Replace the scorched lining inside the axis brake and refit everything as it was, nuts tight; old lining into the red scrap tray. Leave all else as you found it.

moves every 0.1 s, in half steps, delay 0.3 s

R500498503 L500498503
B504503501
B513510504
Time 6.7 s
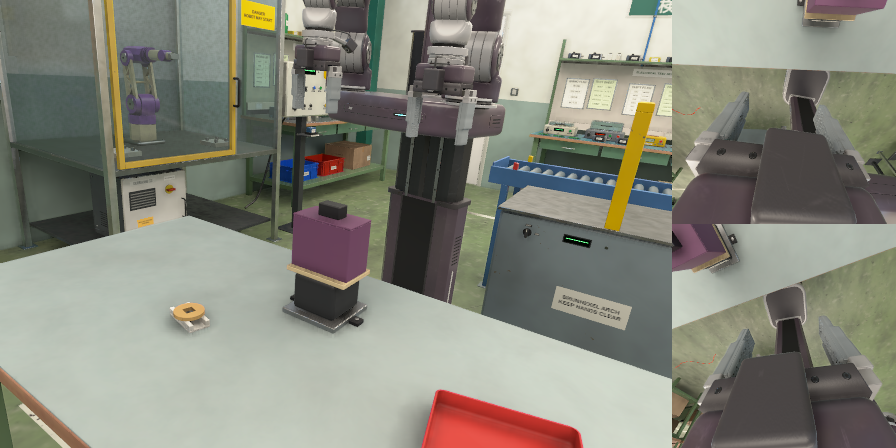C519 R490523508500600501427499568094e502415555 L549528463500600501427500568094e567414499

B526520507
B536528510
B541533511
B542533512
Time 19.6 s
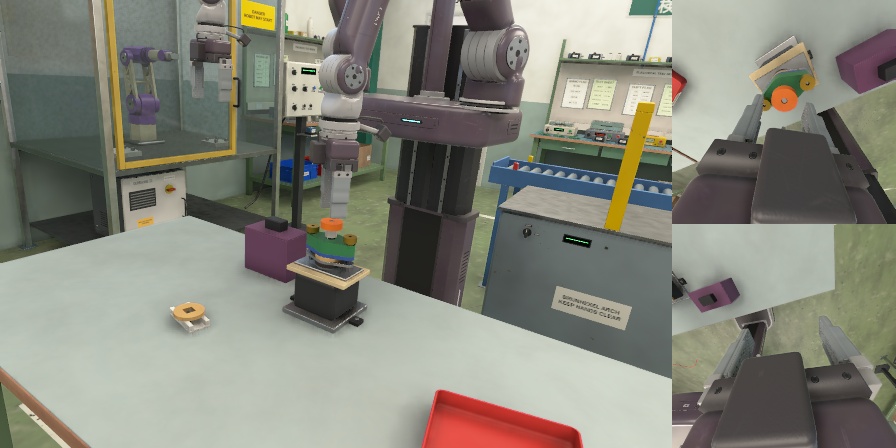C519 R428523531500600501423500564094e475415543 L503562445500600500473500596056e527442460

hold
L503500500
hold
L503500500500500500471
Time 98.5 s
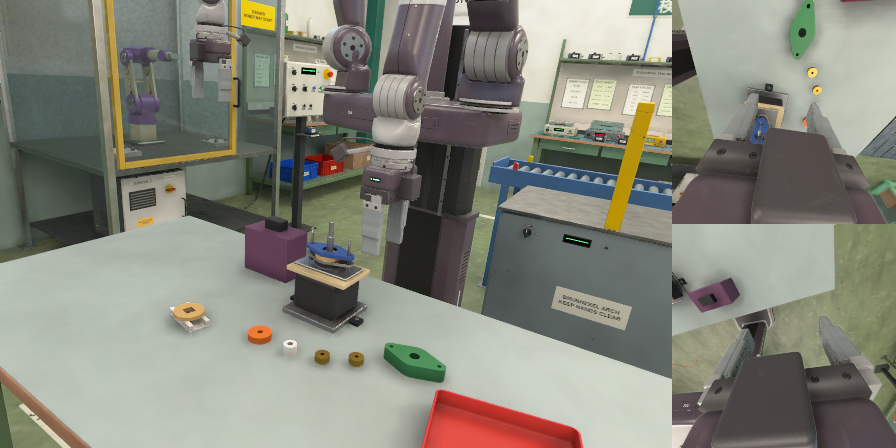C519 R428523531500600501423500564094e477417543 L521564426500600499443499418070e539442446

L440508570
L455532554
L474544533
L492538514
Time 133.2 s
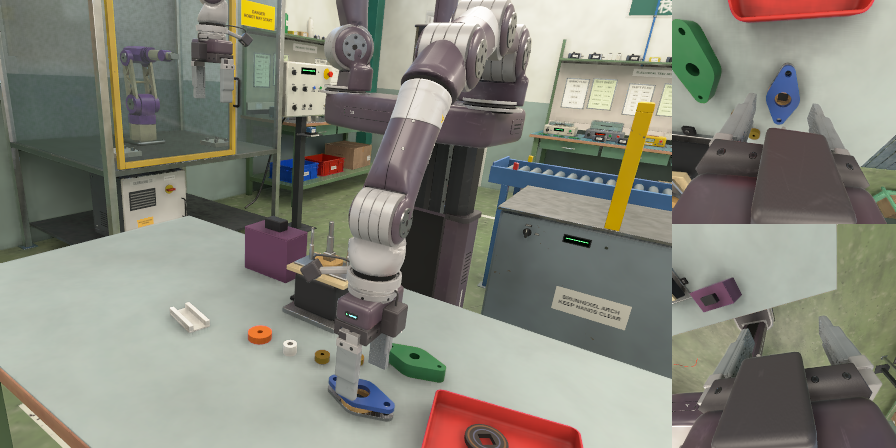C519 R429523530500600501423500564094e478417542 L516603382500600500443500418075e541495423

L500524503
L502512501499500502500
hold
hold
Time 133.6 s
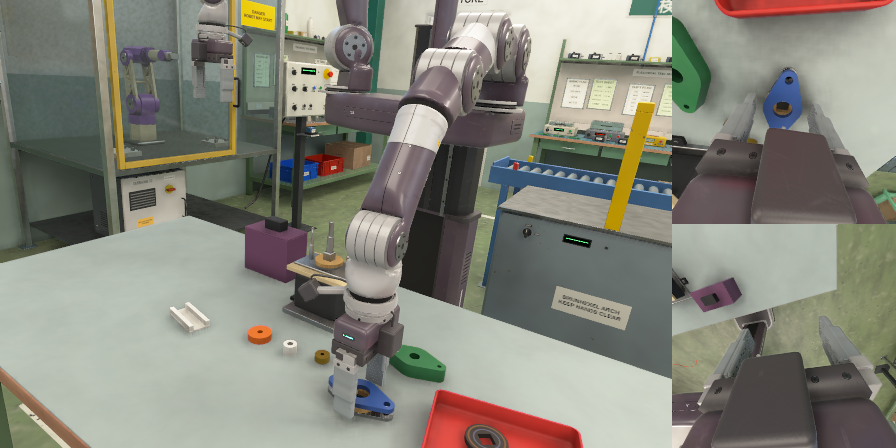C519 R429523530500600501423500564094e478417542 L516610382500600501444501417075e542504424

L502498501500500500464
hold
hold
hold
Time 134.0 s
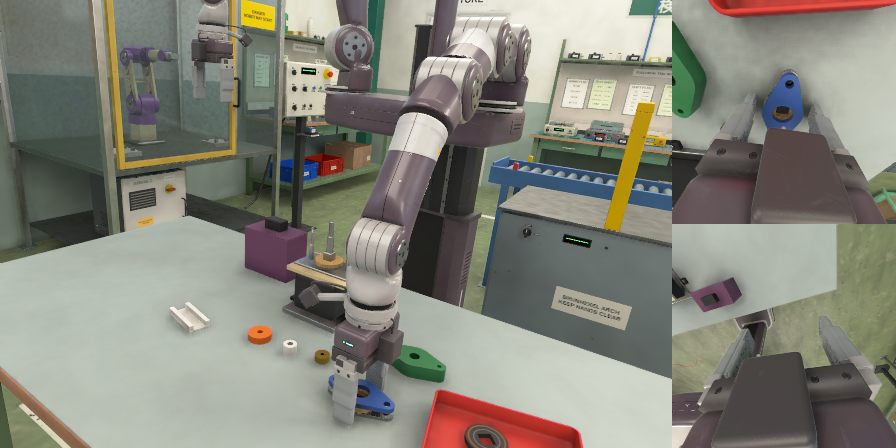C519 R429523530500600501423500564094e478417542 L516611382500600500443500418074e542504424

hold
hold
L502486501
L502470501
L500442500
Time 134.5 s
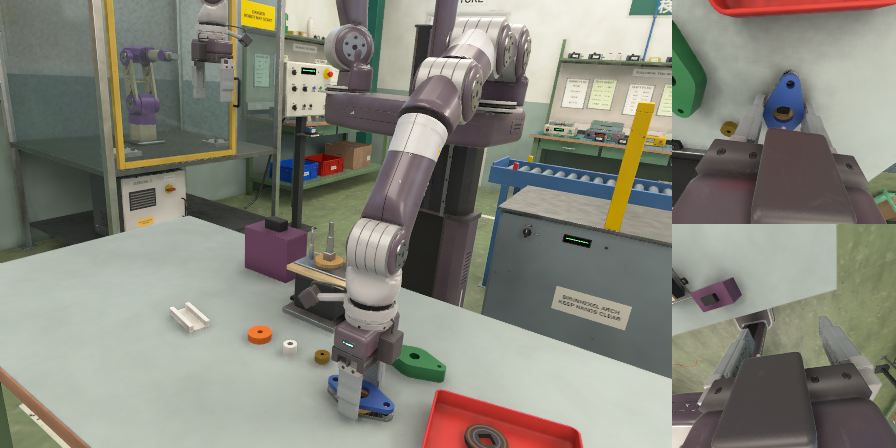C519 R429523530500600501423500564094e478417542 L516611382500600500443500418053e542504424

L500416503
L497400513
L496400528
L492408549
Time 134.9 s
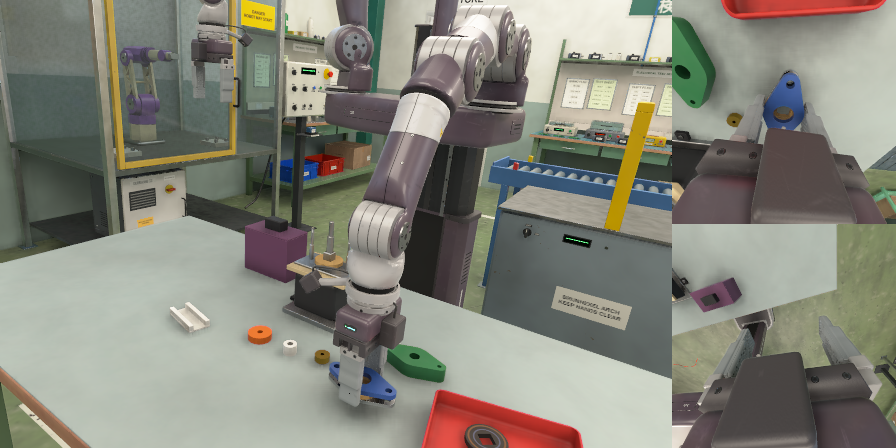C519 R429523530500600501423500564094e478417542 L516600382499600500443499418053e541492423

L487420569
L484432582
L484436589
L484440589
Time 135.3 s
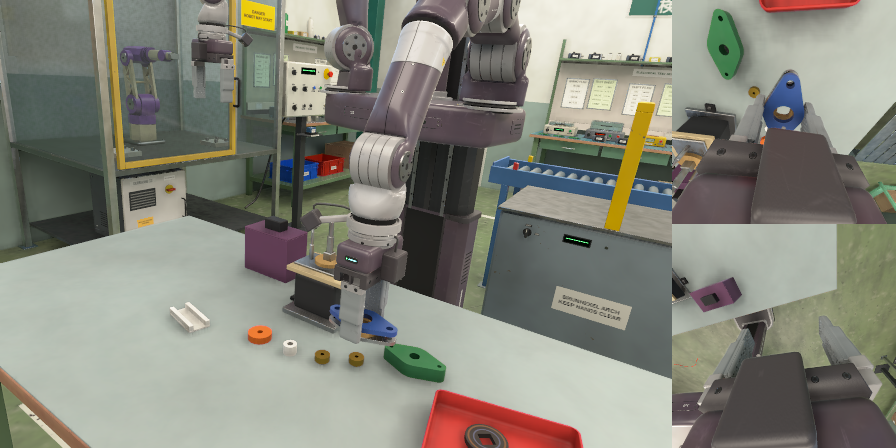C519 R429523530500600501423500564094e478417542 L514581391500600499444499417053e539469428

L482440590
L483444593
L483448593
L483462596
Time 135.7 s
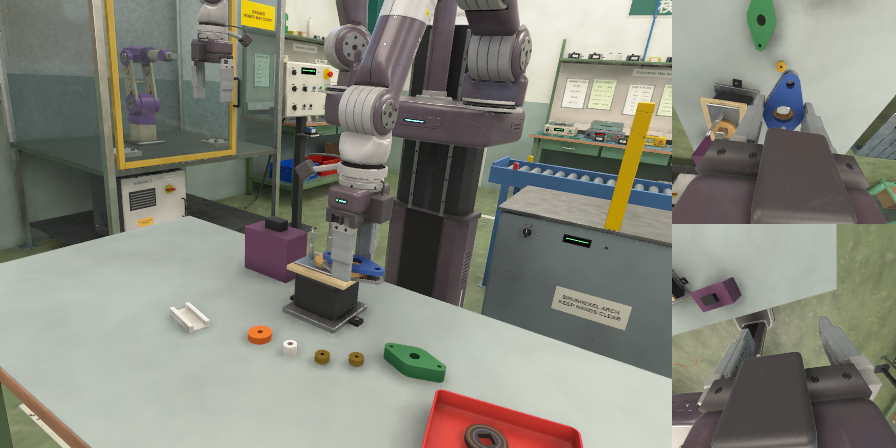C519 R429523530500600501423500564094e478417542 L510569410500600499444499417053e536453439

L481474599
L482488598
L483500586
L491504564
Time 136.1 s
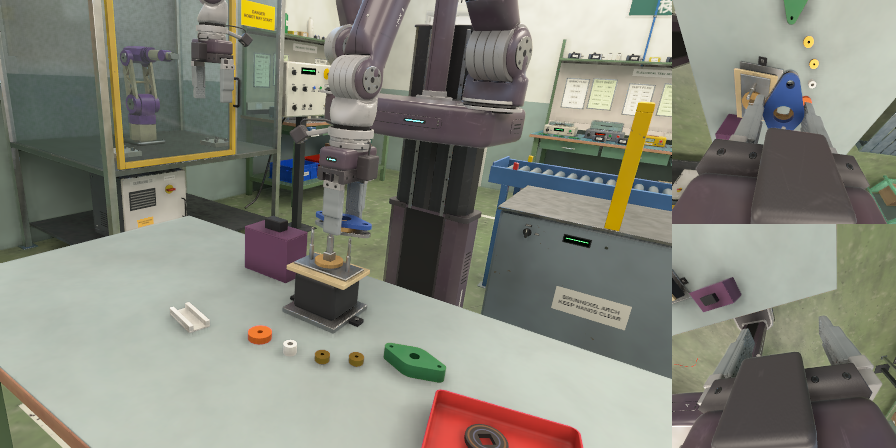C519 R429523530500600501423500564094e478417542 L506561431500600499444500417053e534443452

L495500539
L498498519
hold
hold
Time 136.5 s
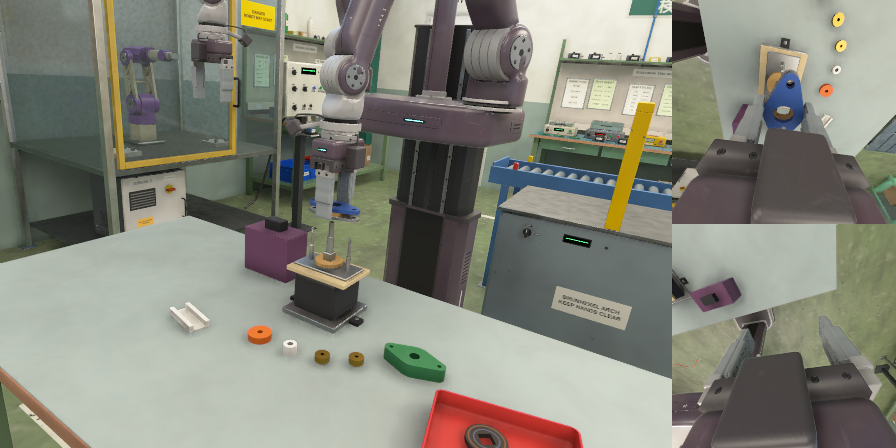C519 R429523530500600501423500564094e478417542 L504561445500600500444500417053e530441460

hold
L504506501500498500500
L506518502
L503530502
L502538501
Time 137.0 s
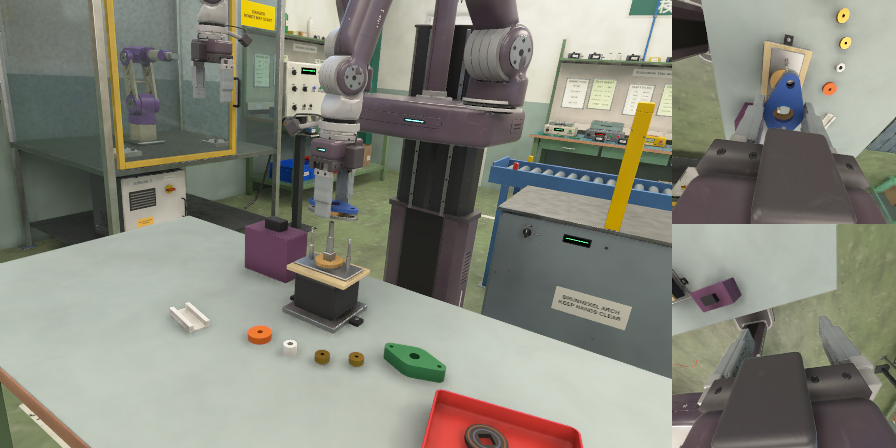C519 R429523530500600501423500564094e478417542 L503562445500600500444500417053e530442460

L503542500
L504542501
L502540501
L503538502
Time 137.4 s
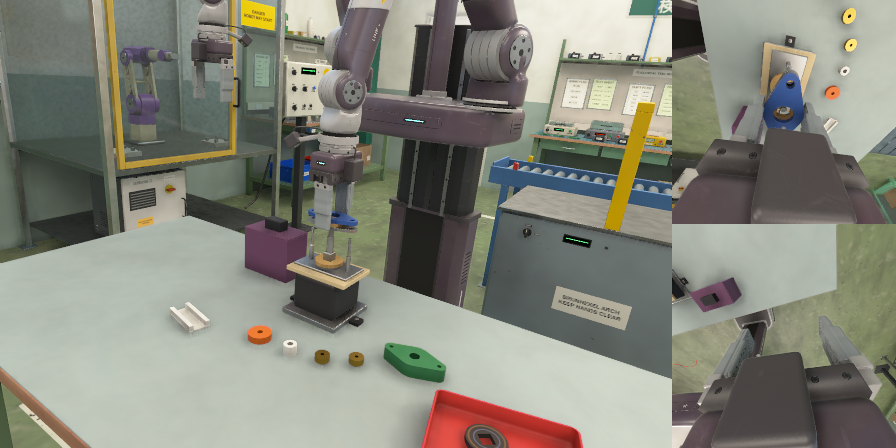C519 R429523530500600501423500564094e478417542 L504570446501600500444501417053e526449458

L503528500
L503518500
L503514500
L503512500
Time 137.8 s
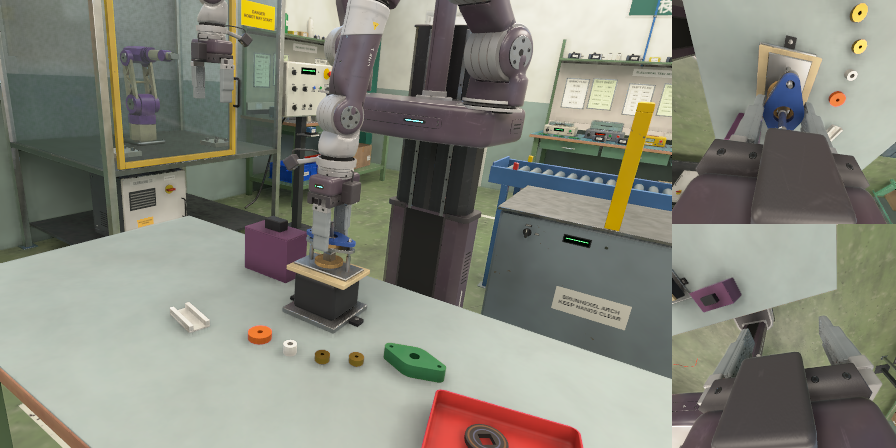C519 R429523530500600501423500564094e478417542 L504579446501600500444500417053e523456457

hold
L503500500
hold
L503496500
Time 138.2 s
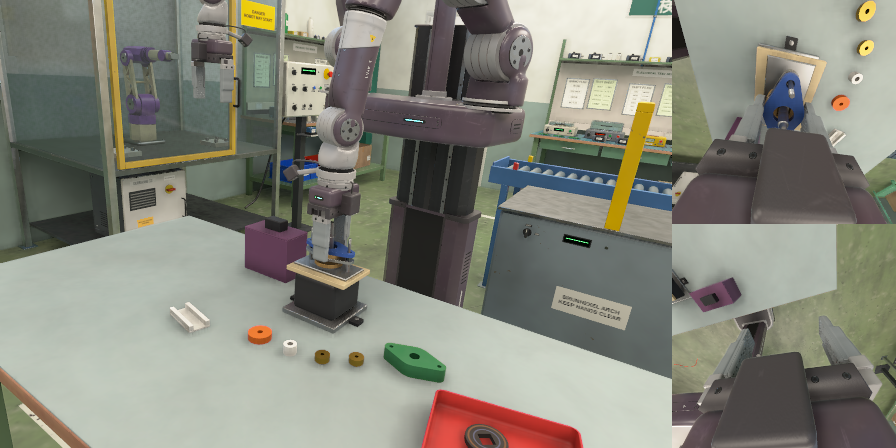C519 R429523530500600501423500564094e478417542 L504583446500600500444500417053e522459456

hold
L503500500
L503506500
hold
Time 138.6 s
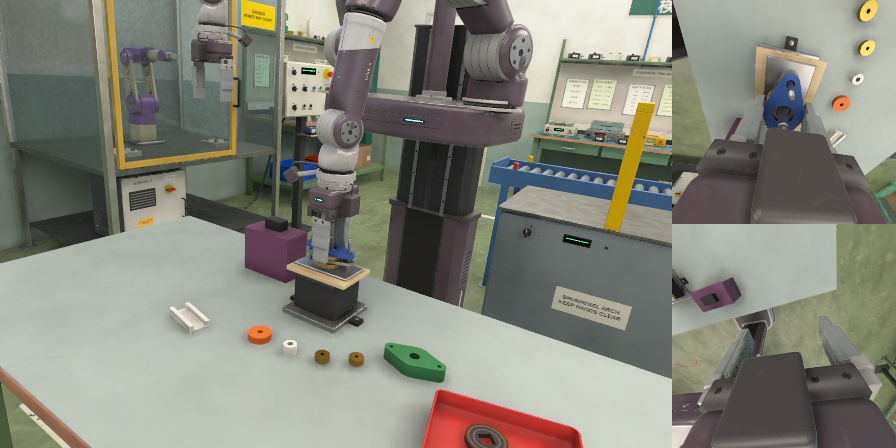C519 R429523530500600501423500564094e478417542 L504583446500600500444500417053e522459456

hold
hold
L503502500502500501517
hold
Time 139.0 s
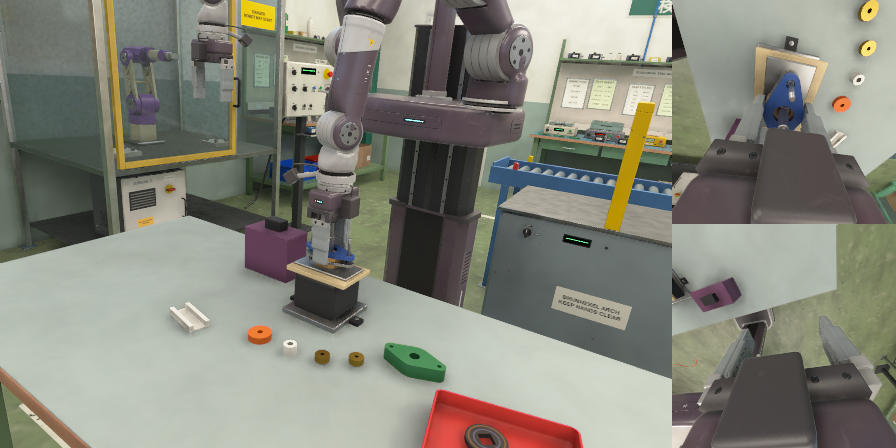C519 R429523530500600501423500564094e478417542 L504584446500600500444500417053e522460456

hold
L502498501
L502490501
L502478501
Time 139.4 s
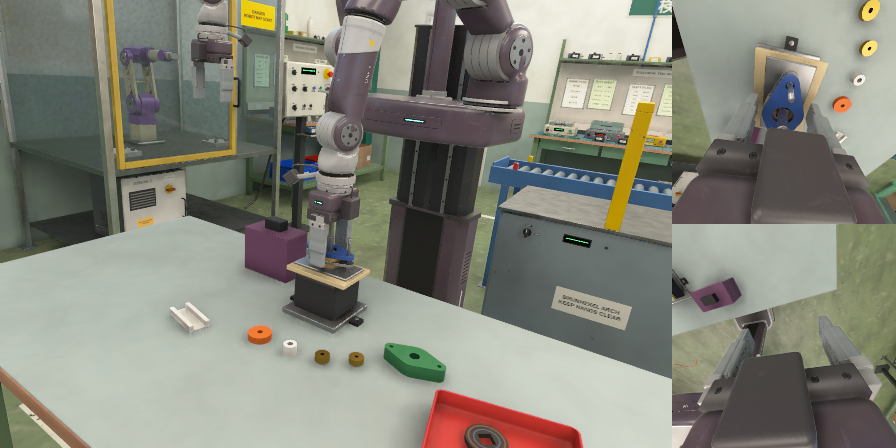C519 R429523530500600501423500564094e478417542 L504584445500600501444501417070e522460456

L504458501
L503432500
L508418493
L519416482
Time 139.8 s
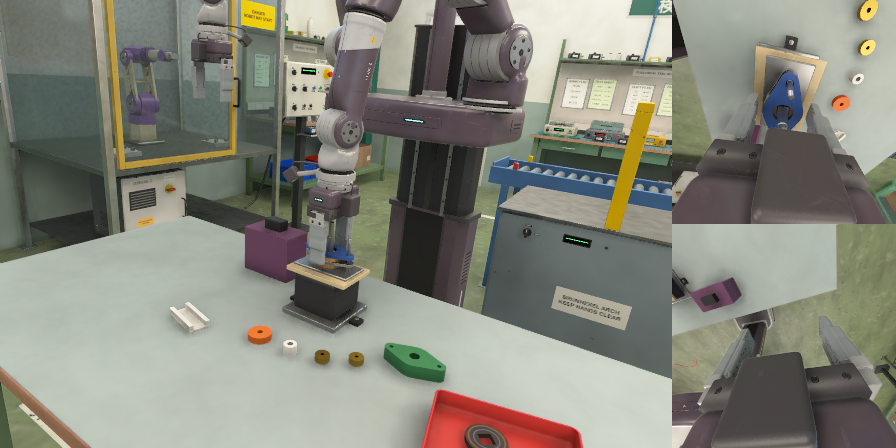C519 R429523530500600501423500564094e478417542 L504581446500600501444501417070e524456457

L537438463500500500506
L555468439
L568496423
L573516420
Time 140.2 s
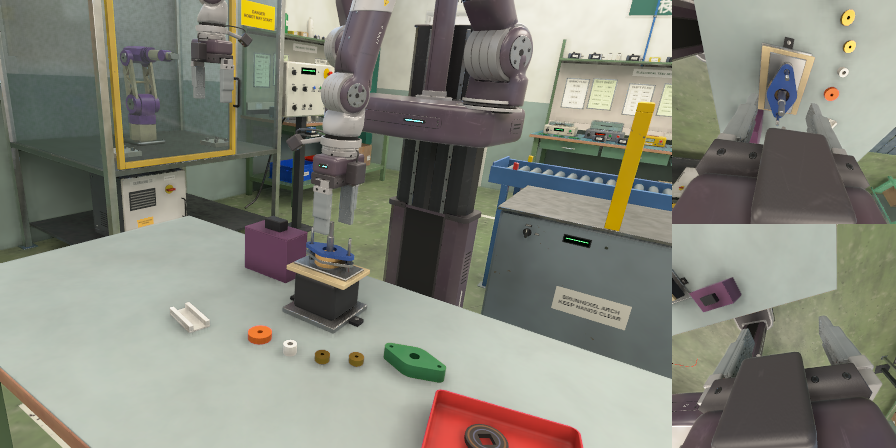C519 R429523530501600501423500564094e478417542 L506564443499600500444500417071e532442457

L569534425
L564548431
L562558434
L561564436497502498500
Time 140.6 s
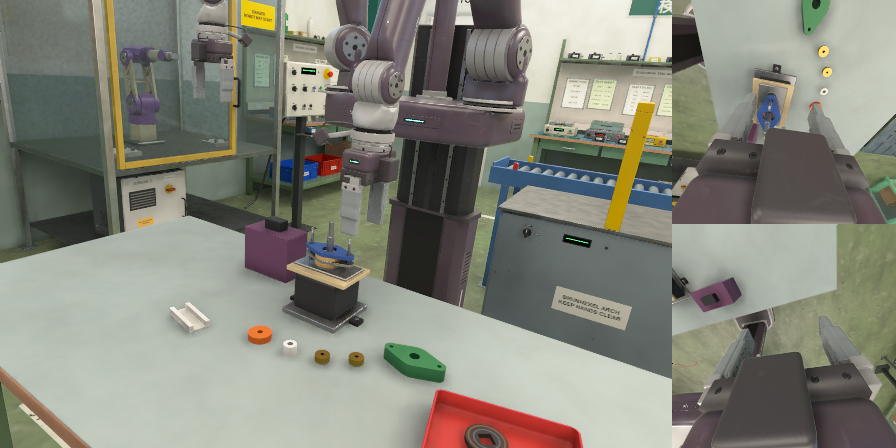C519 R429523530500600501423500564094e478417542 L520564427499600501444500417076e541444445

L554568441
L550578445
L541584458
L527586473
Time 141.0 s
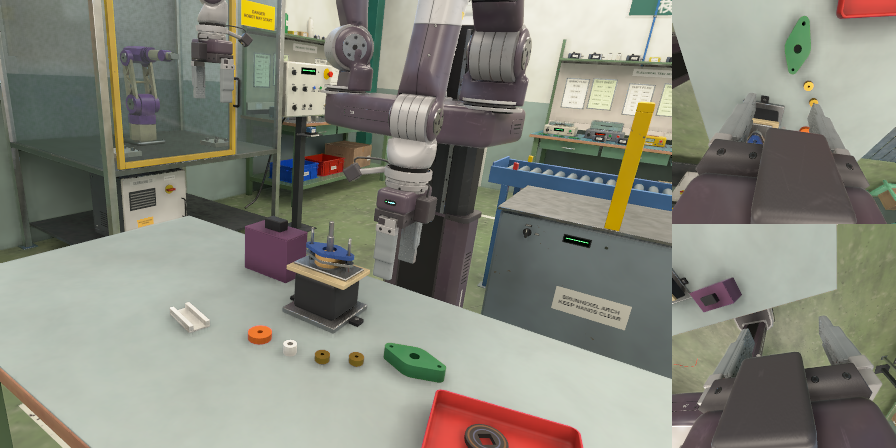C519 R429523530500600501423500564094e478417542 L532577413500600501443501418076e546457432

L517572485
L509550495
L503526500
L502510501
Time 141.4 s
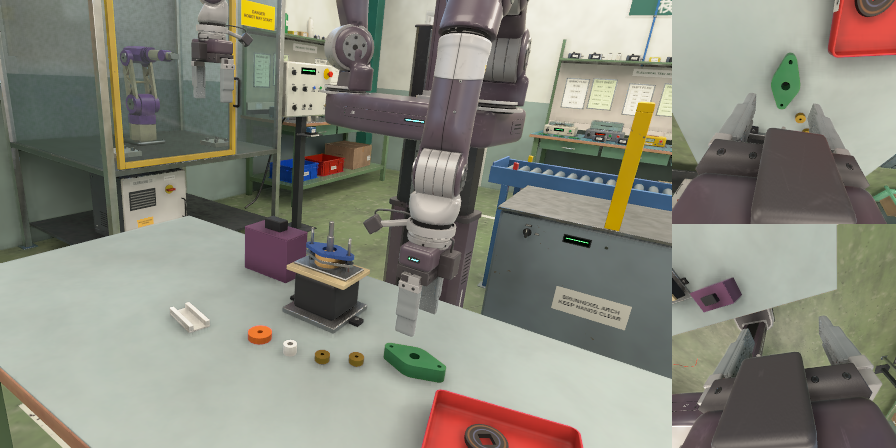C519 R429522530500600501423500564094e478417542 L539595405500600501443501418076e549473425

hold
hold
hold
hold
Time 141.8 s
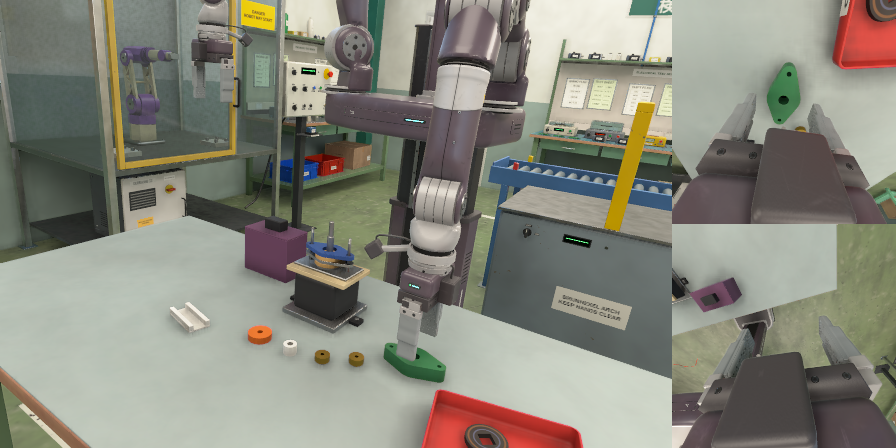C519 R429523530500600501423500564094e478417542 L539600404500600500443500418076e549477424

L500508503
L500520503
L502528501
L502532501
L500530503
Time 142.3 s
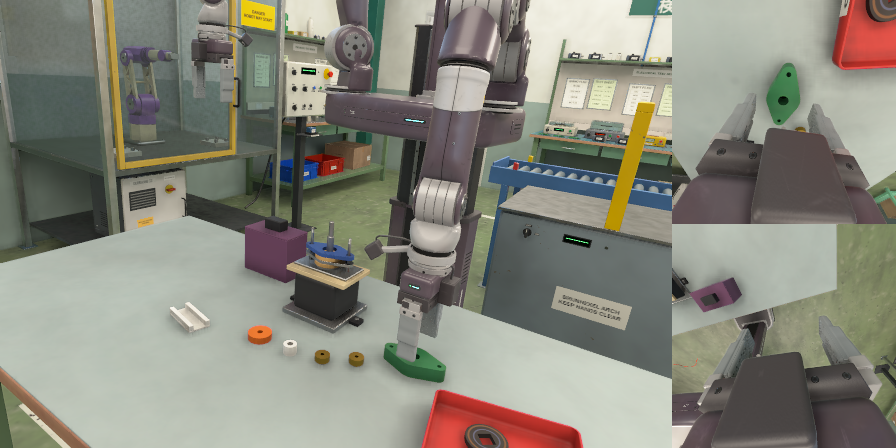C519 R429523530500600501423500564094e478417542 L539602404500600500443500418076e549479424

L500522503
L502512501
hold
hold
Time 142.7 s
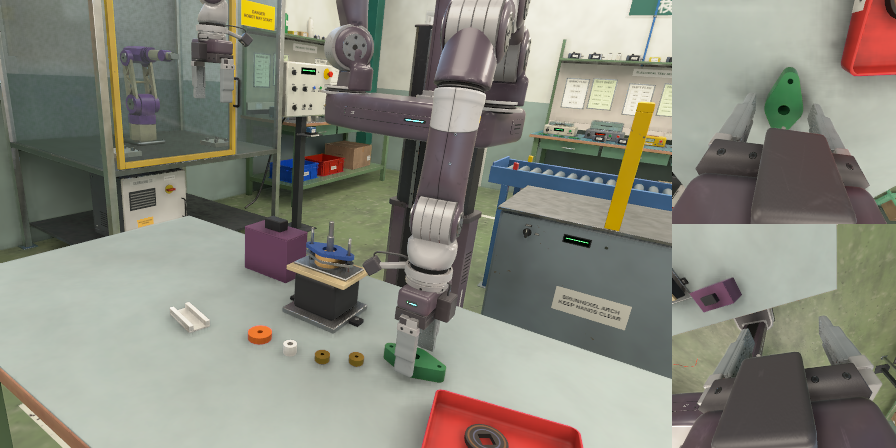C519 R429523530500600501423500564094e478417542 L539609404500600500443500418076e549485423

L502498501500500500468
hold
hold
hold
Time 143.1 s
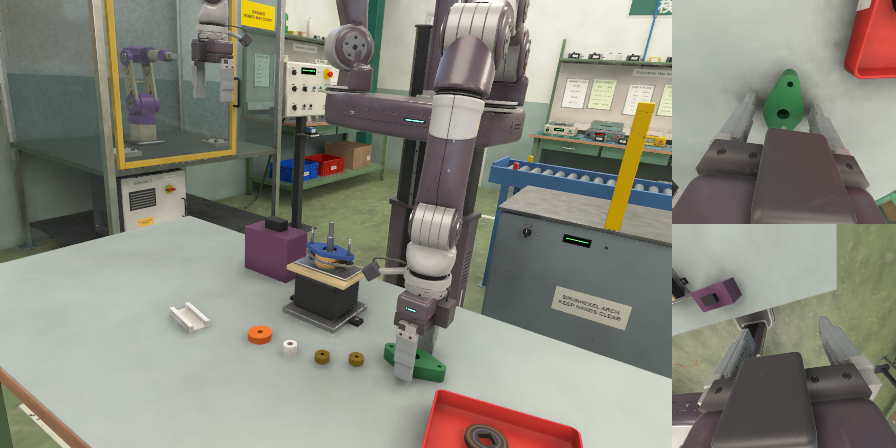C519 R429523530500600501423500564094e478417542 L539610404500600500443500418073e549486423

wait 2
L502486501
L502468501
L500436500
L500412503
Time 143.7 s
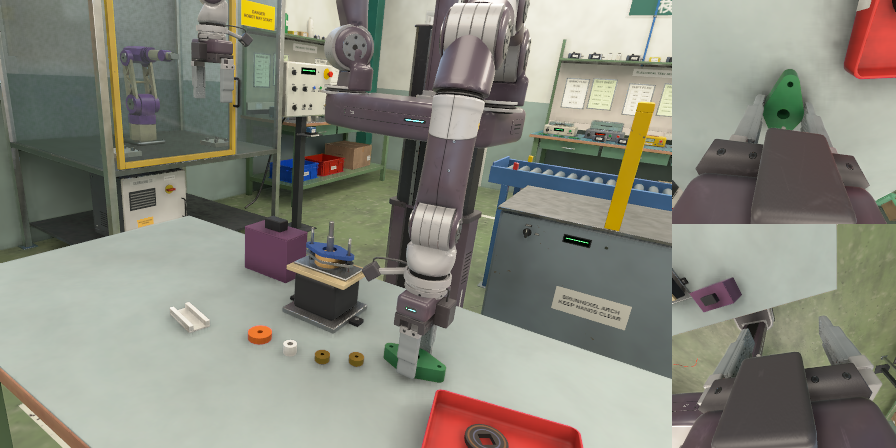C519 R429523530500600501423500564094e478417542 L539610404500600500443500418053e549485423

L497394508
L490390515
L474398530
L459410546
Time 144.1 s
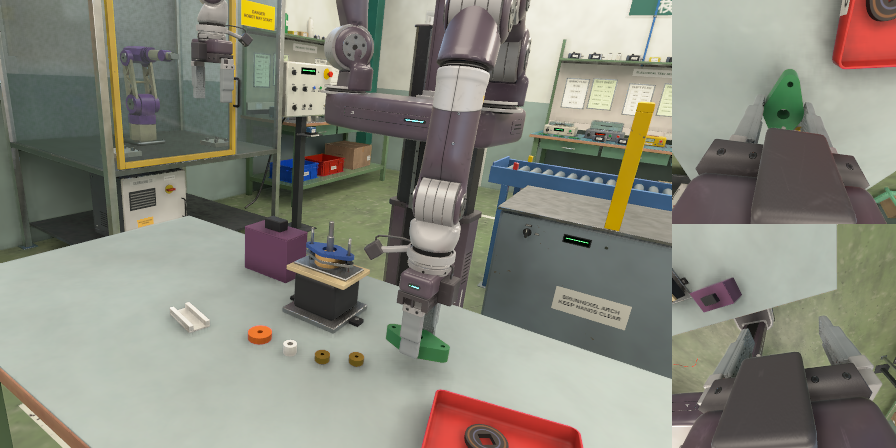C519 R429523530500600501423500564094e478417542 L539595404500600500443500418053e550469426

L449422559
L443428567502500501500
L440434573
L439440574
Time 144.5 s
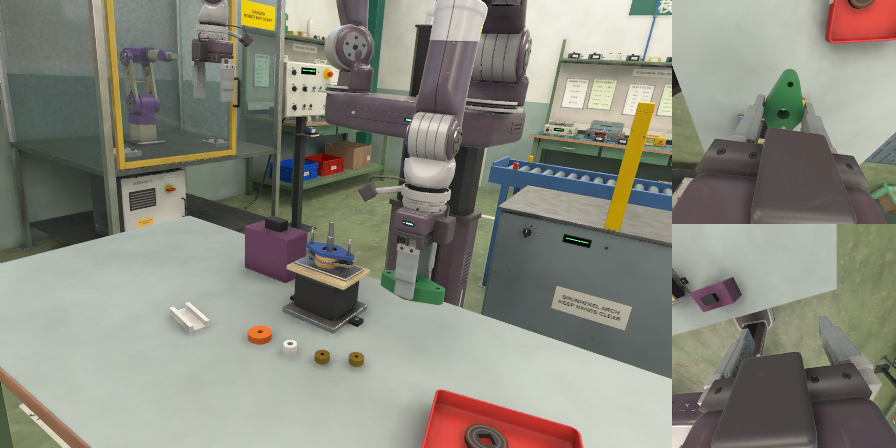C519 R429523530500600501423500564094e478417542 L533575412500600500444500417053e546451436

L435452576
L434468578
L434484578
L439498571
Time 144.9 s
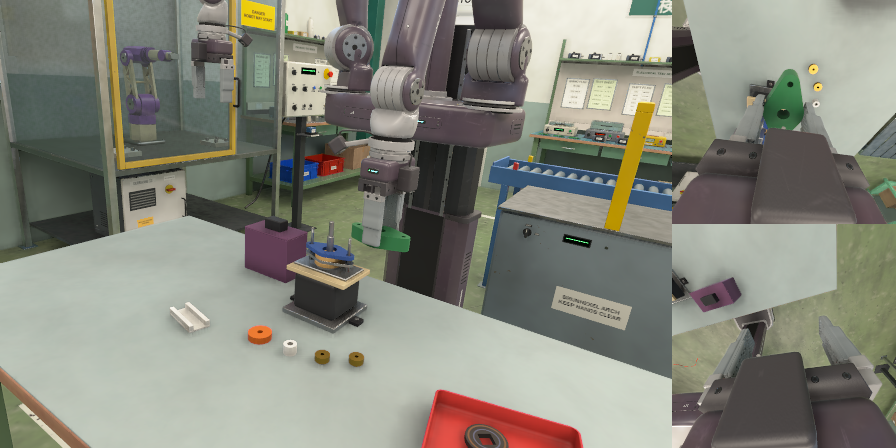C519 R429523530500600501423500564094e478417542 L520562427500600500444500417053e540440450

L454502553
L473500532
L489498514
L498496506
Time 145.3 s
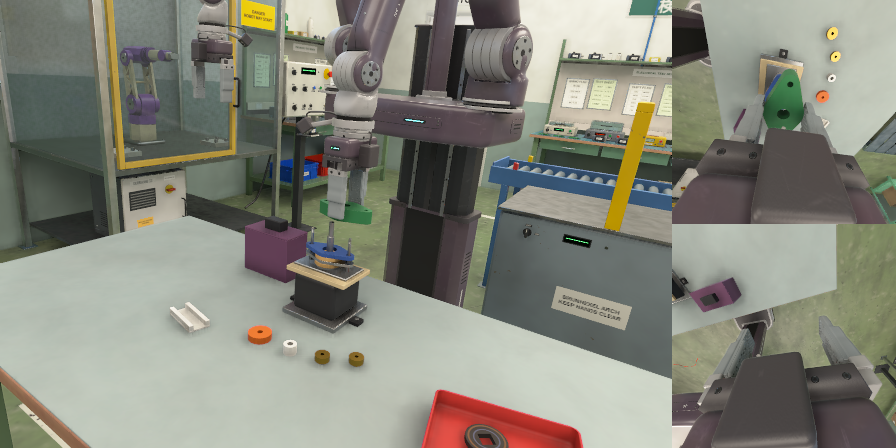C519 R429523530500600501423500564094e478417542 L506560443501600500444500417053e532440460

hold
hold
L504504501500498500500
L504514501
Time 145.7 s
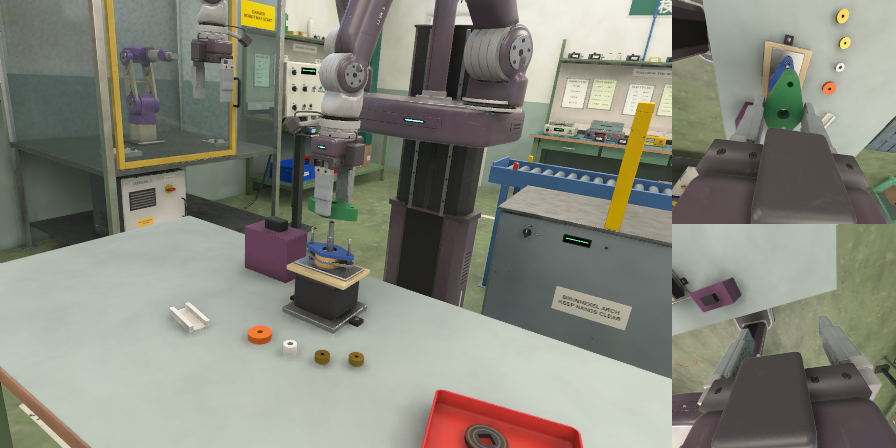C519 R429523530500600501423500564094e478417542 L503560445500600500444500417053e531440461

L503524500
L503532500
L503528500
L504520501
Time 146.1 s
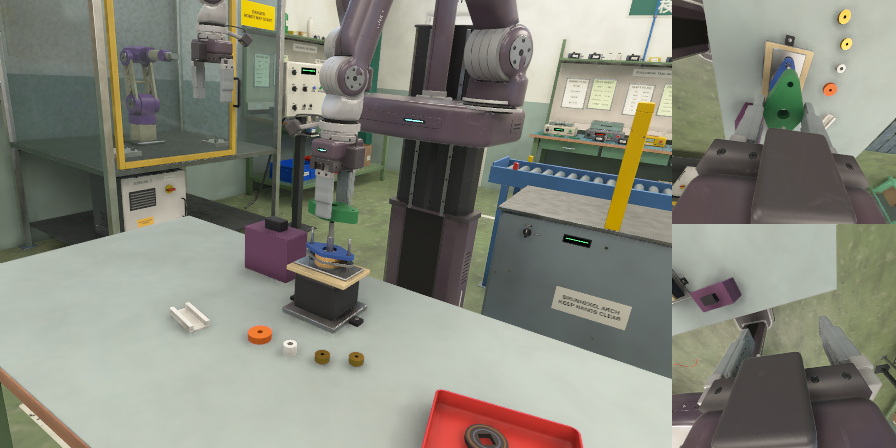C519 R429523530500600501423500564094e478417542 L504563446500600500444500417053e529443460

L504512501
L503508502
L502504501
hold
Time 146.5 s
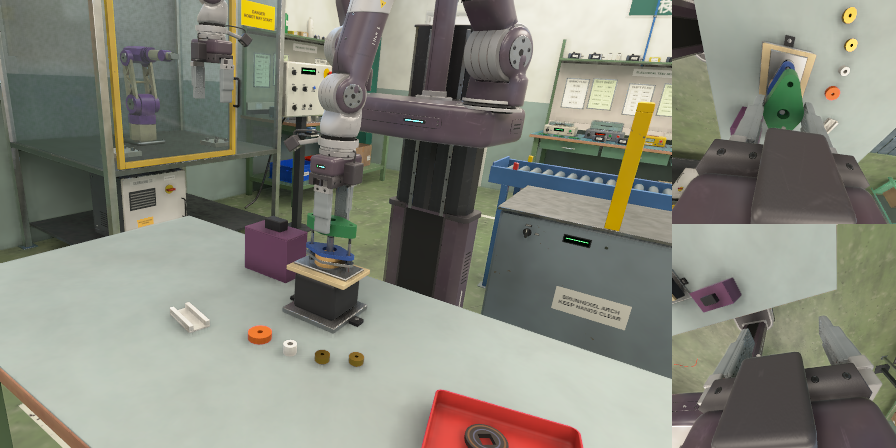C519 R429523530500600501423500564094e478417542 L504570445500600500444500417053e527448459

L503496500
hold
hold
L503502500
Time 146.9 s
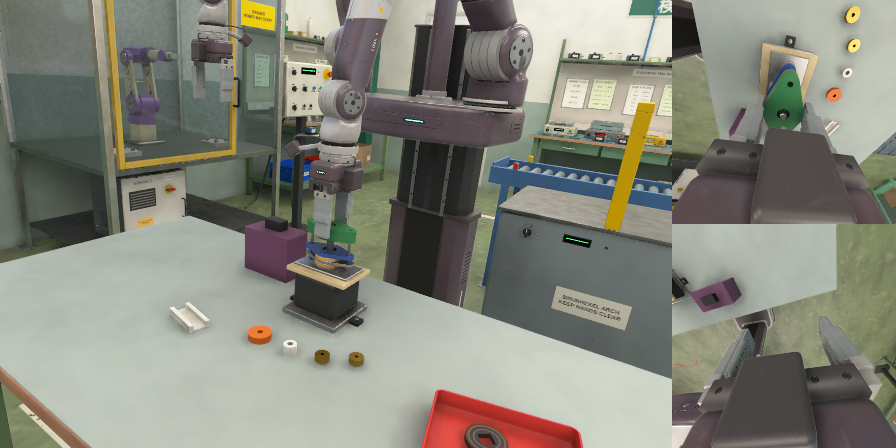C519 R429523530500600501423500564094e478417542 L504571446500600500444500417053e527449458

L502510501
L502518501
L503522500
L503518500
L502512501
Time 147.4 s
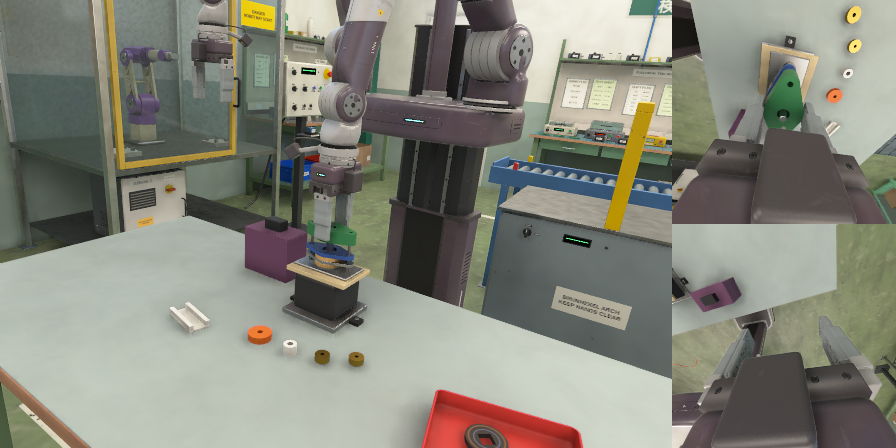C519 R429523530500600501423500564094e478417542 L504573446500600500444500417053e526451458

L502506501
hold
hold
L503502500502500501517
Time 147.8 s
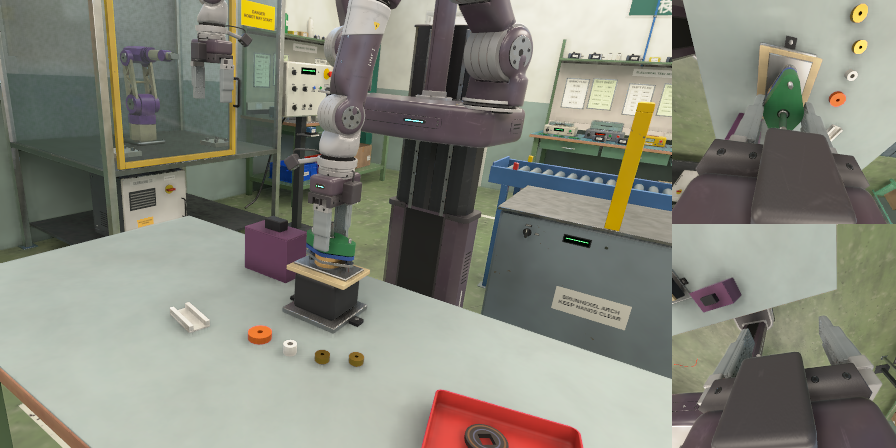C519 R429523530500600501423500564094e478417542 L504577446500600500444500417053e524454457

hold
hold
hold
L502496501
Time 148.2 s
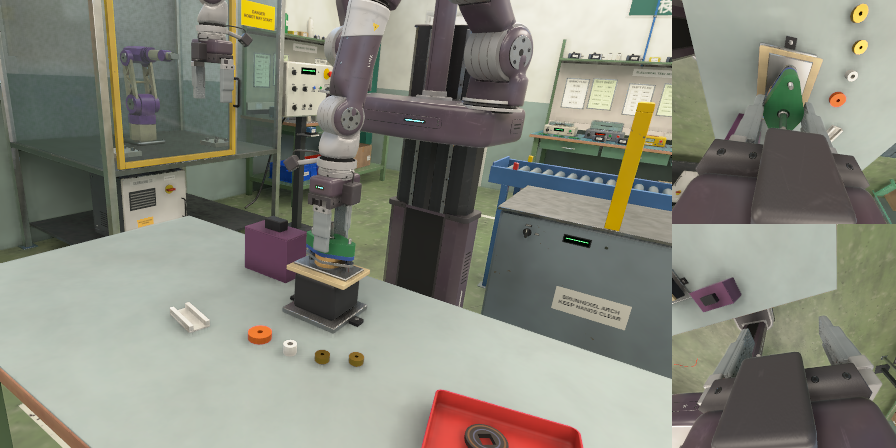C519 R429523530500600501423500564094e478417542 L504578446500600500444500417070e524455457

L502484501
L503470500
L503446500
L505426494500498500500
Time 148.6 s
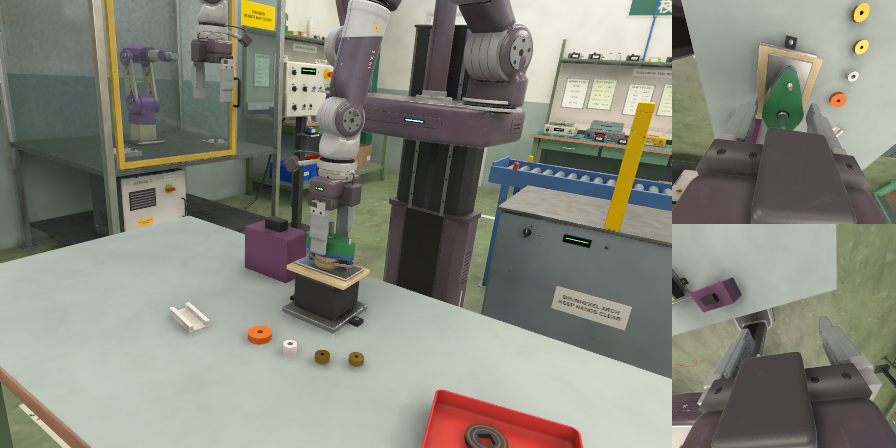C519 R429523530500600501423500564094e478417542 L504577446500600501444500417070e525453457

L517436462500492500500
L528462428500488500476
L532490408500484500500
L533510399498482499500
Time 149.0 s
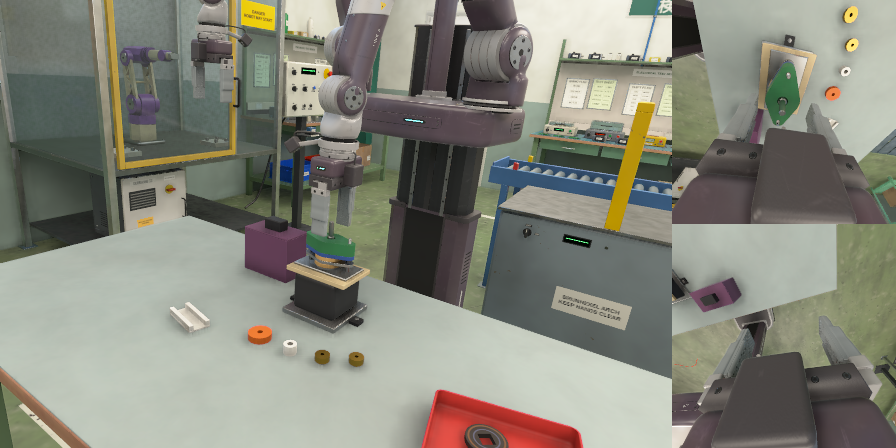C519 R429523530500600501423500564094e478417542 L504565444499600500445500416070e531443458

L533532406498480499500
L530552417498480499500
L527568427498482499500
L523578434498482499500
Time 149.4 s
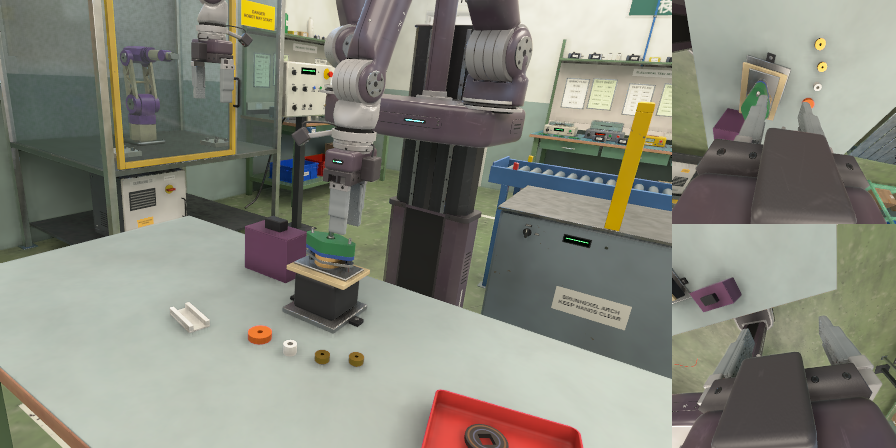C519 R429523530500600501423500564094e478417542 L510564424499600500456500410046e536447445

L519588446499480502500
L515596461499480502500
L510592477497484500500
L505584491497486500500
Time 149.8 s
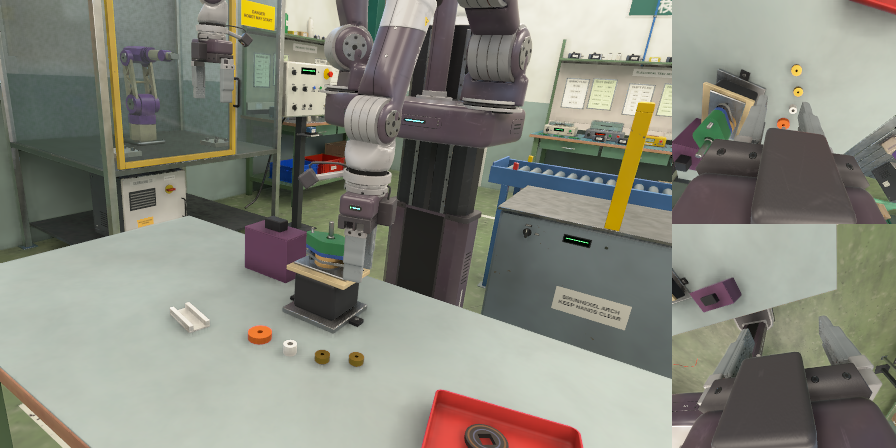C519 R429523530500600501423500564094e478417542 L515580409500600501469501405046e537464434

L504562498497488500500
L503538500
L502518501499498502500
L502506501499498502500
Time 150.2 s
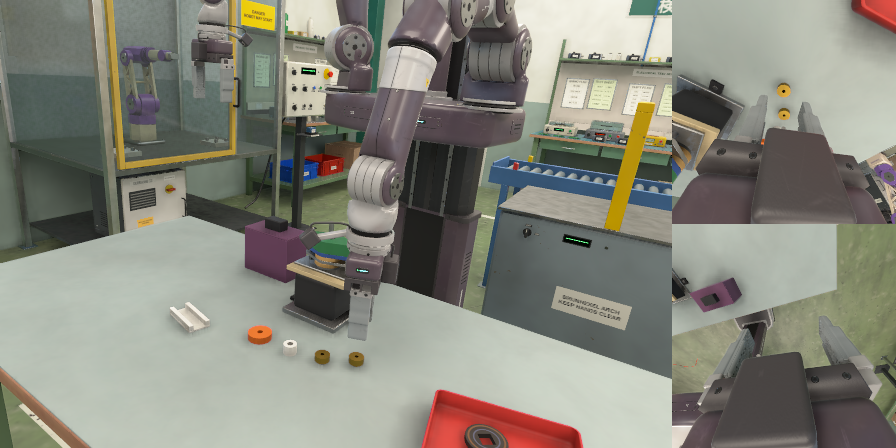C519 R429523530500600501423500564094e478417542 L516599405500600501481501402046e536481430

L502500501
hold
hold
L502506501500494500500
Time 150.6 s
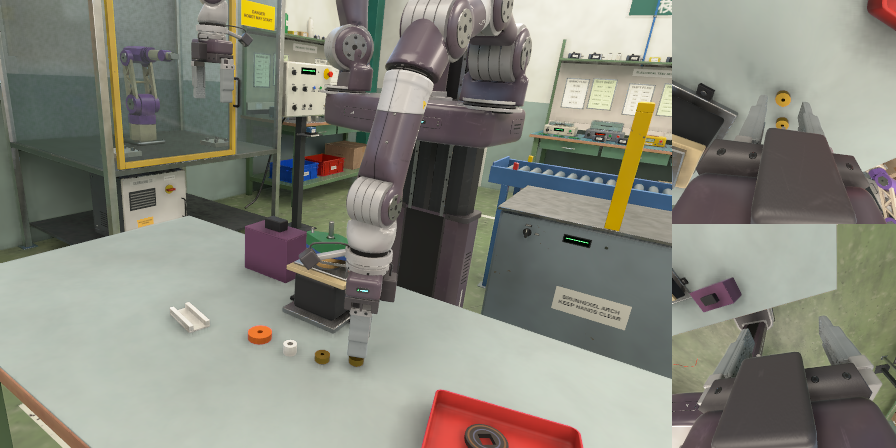C519 R429523530500600501423500564094e478417542 L517603404500600500483500401046e536483430

L502514501500486500500
L500524503500476500500
L499532502500470500500
L500528500500474500500
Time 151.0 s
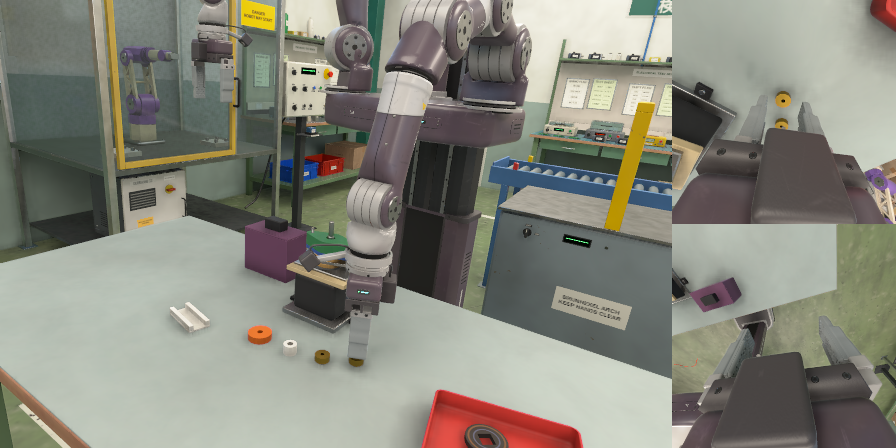C519 R429523530500600501423500564094e478417542 L517604405500600500488500401046e536485430

L502520501500482500500
L502508501499490502500
hold
L502498501
